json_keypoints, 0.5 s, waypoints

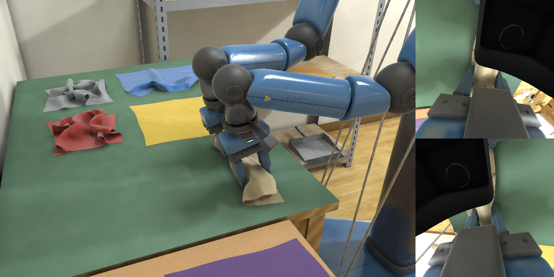R 473 -54 823, -25 1 -97, 97 -3 -25, 30. L 477 68 823, -24 1 -97, -97 3 24, 47. Base. Camera 808 668 1312, -30 -81 -50, -93 36 -2
{"right": {"points": [502.6, -54.9, 939.2, 448.9, -52.9, 829.1, 497.4, -54.2, 816.7]}, "left": {"points": [506.0, 67.2, 939.4, 444.4, 69.4, 831.1, 509.3, 67.2, 814.8]}, "base": [0.0, 0.0, 0.000]}

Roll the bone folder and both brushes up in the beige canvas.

{"right": {"points": [502.3, -54.8, 939.3, 451.4, -53.0, 828.4, 494.4, -54.0, 817.5]}, "left": {"points": [505.8, 67.9, 939.0, 447.3, 70.1, 829.9, 506.4, 68.2, 815.2]}, "base": [-0.3, 0.0, 0.000]}
